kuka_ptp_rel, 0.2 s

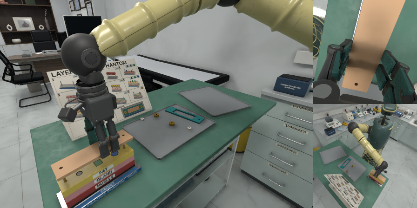R joints 120 6 61 90 -58 -69 -5, 716 170 144, 0 -1 -100, 97 -25 0, 55. Torso joints 626. Camera 404 385 431, 48 -75 -44, -85 -53 -2

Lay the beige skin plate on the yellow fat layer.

PTP_REL {A1 -0.44, A2 -0.25, A3 -0.39, A4 -0.43, A5 -0.18, A6 0.36, A7 -0.24}
GRIP(43.2)
